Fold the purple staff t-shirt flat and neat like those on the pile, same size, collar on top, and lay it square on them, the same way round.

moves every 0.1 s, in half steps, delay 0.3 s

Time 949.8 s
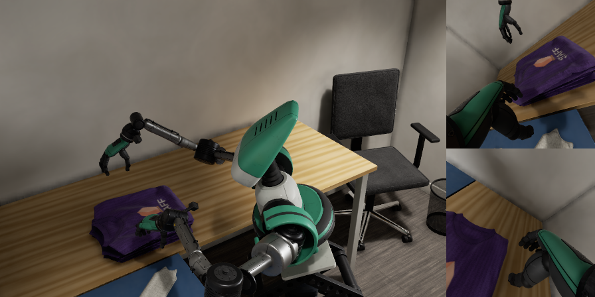C530 R385749635500600500406500467064t515509625i521587625m504589625r487590622l473588610e474746664 L431768556485598511571519432066t515493625i521413625m504411625r487410622l473409608e492724457

R469570514498488501500 L506530506489516490500
R470570513501488502500 L505528504490514492500
R474570511501490502500 L508528505490512492500
R476568510501490502500 L507526503492512491500
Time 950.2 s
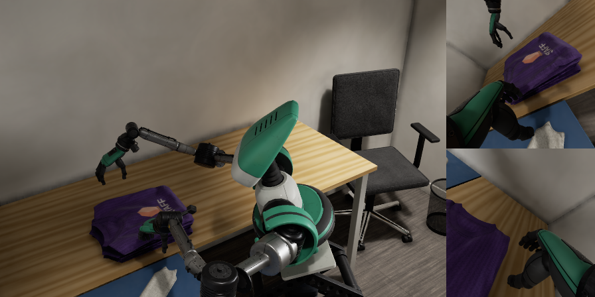C530 R378762638499600500409499458069t515505625i521589625m504589625r487590622l473588610e474750662 L433774556493600505564508423070t515496625i521411625m504411625r487410622l473409608e489725459

R478562511500492500500 L507524503493512492500e486502515
R481556507500492500500 L504520502494510494500e490500511
R489540504 L502514503495506496500e492496510
R496518498 L500506507e492498510
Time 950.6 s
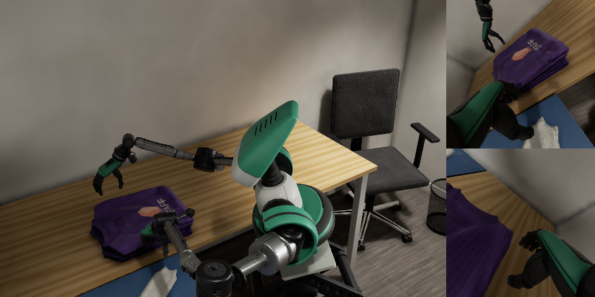C530 R373777640499600499413499451069t515505625i521589625m504589625r487590622l473588610e473753659 L434779557500600499556499417070t515496625i521411625m504411625r487410622l473409608e486726462

R506504494 L496502509
R507498491 L493502511
R507498489 L491502512
R509500488 L492502514
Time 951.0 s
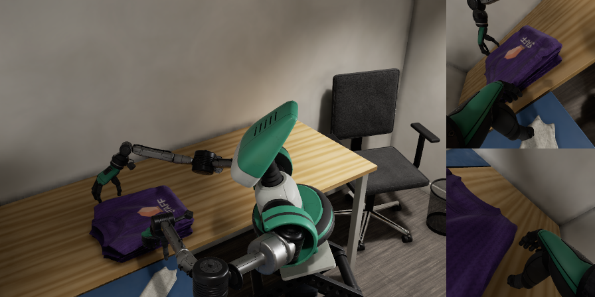C530 R370785641499600499415499448069t515505625i521589625m504589625r487590622l473588610e471755657 L435783558503600496552495415070t515496625i521411625m504411625r487410622l473409608e484726464

R509502488 L490502515
R508500486 L491502517
R510500485e508502509 L491502517
R510502485500498500500 L489502516
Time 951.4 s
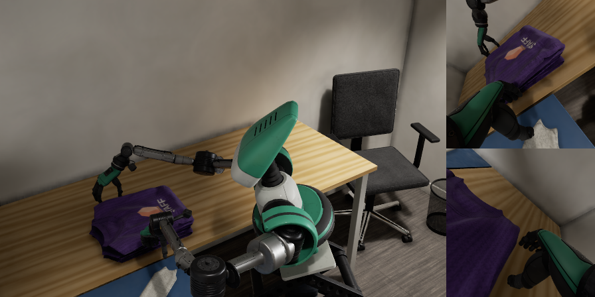C530 R372786639499600499415499448069t515505625i521589625m504589625r487590622l473588610e472756658 L433783560503600496552495415070t515496625i521411625m504411625r487410622l473409608e482726467

R511502487 L490502518
R510502485 L490502518
R510500485 L490502518
R510500485 L489502516
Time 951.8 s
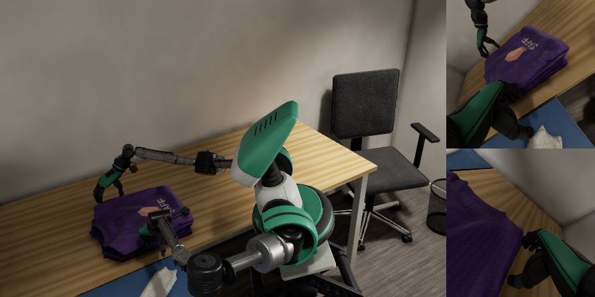C530 R373786636499600499415499448069t515505625i521589625m504589625r487590622l473588610e474757659 L431784564503600496552495415070t515496625i521411625m504411625r487410622l473409608e480726470

R510502485 L491502517
R509502488 L490502515
R507500489 L492502514m500499500
R507500489 L492502514
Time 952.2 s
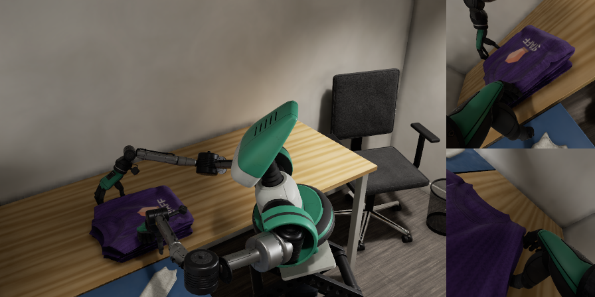C530 R375786633499600499415499447069t515505625i521589625m504589625r487590622l473588610e475759660 L429784567503600496552495415070t515496625i521411625m504411625r487410622l473409608e478727473

R505500490 L494502513
R505502492 L493504511m500496500
R502502496 L496504509
Li500497500m500495501
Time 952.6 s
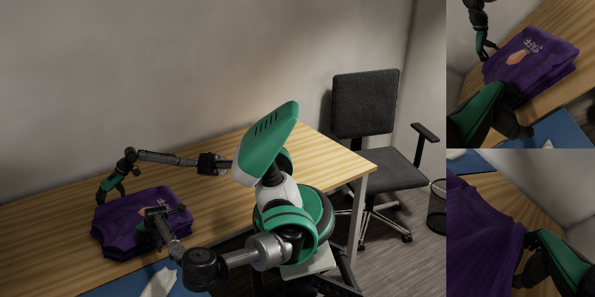C530 R377786631498600500415498447069t515505625i521589625m504589625r487590622l473588610e476760660 L427784570503600496553495415068t515496625i521412626m504413625r487411622l473409608e476727476

R500500500 Li500496500r501498499
Li500495500m500494501
Li500494499m500493500
Rt501499500 Lm500493500r500498500
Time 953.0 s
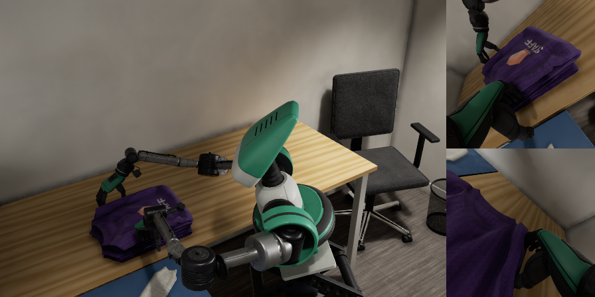C530 R377786629499600500415499447069t515505625i521589625m504589625r487590622l473588610e476760661 L426784571502600496553496415067t515496625i521414626m504414625r488411621l473409608e475727477

Li500494499m500493500
Lm500494500
R499502503i501501500 Lm500494500r499500501
Rt500499499
Li500496500r500501500
Lr500501500
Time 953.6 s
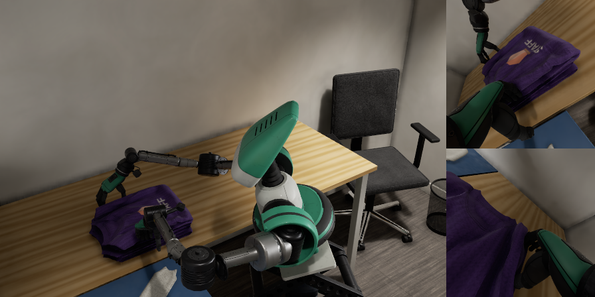C530 R377786630499600499415499447070t515504625i521589625m504589625r487590622l473588610e476760661 L426784571502600496553496415070t515496625i521411625m504411625r488409621l473409608e475727477

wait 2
R495498508 L502502496
R490494515t501500501 L507498489
R486492520i499500500 L512496481m501495500
R486492523t500501501 L516492476i500499500
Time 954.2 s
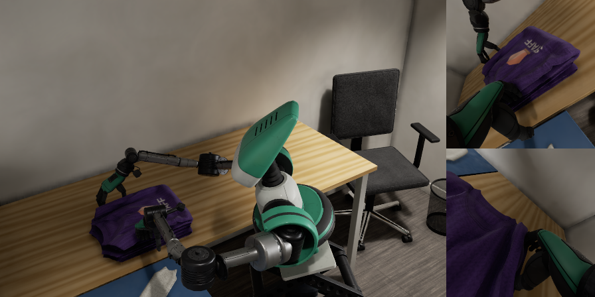C530 R377787630499600499415499447071t515504624i521590625m504589625r487590622l473588610e476761661 L426784571502600496553496415070t515496625i521410625m504411625r487410622l473409608e475727477

R485488525 L517490474i500503500m501500500
R485488525 L517488474m500504500e518488475
R487490522r500498500l499502499 L514490477i500503500m499505500
R491486517t500505500i500497500m500498500r500494500l499498500 L510490482
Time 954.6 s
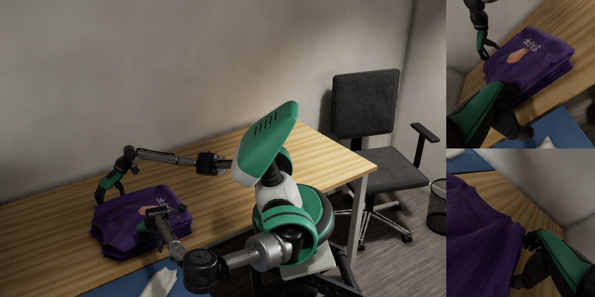C530 R375785634499600499415499447071t515504625i521590625m504589625r487590622l473588610e475759660 L429783568503600496552495415074t515496625i521407625m505405625r487410622l473409608e477727474

R501454509500504500500t500510500i500494500m500497500l499499500 L506490487501496502500
R512418500500508500500t500499500i501500500m500501500r500502500l499505498 L501486490505492504500
R520404495501510502500i500502500m500501500l500507498 L499482491507490508500
R525412492500510500500m500502500 L501478490508488509500
